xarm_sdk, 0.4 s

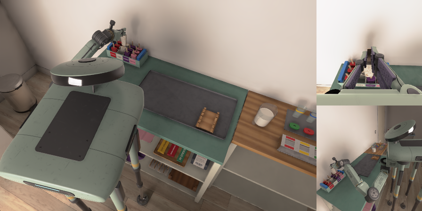R 827 138 263, 91 -19 -37, -21 -98 0, 9. Base. Camera -370 -362 1124, 60 12 -79, 22 -98 2
arm.set_servo_cartesian([827.4, 137.6, 263.2, -179.6, -68.5, -12.5])
arm.set_gripper_position(64)
base.move(0.0, 0.0, 0.0)

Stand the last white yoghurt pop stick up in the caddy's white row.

arm.set_servo_cartesian([840.0, 184.3, 214.0, -179.8, -74.6, -12.5])
arm.set_gripper_position(50)
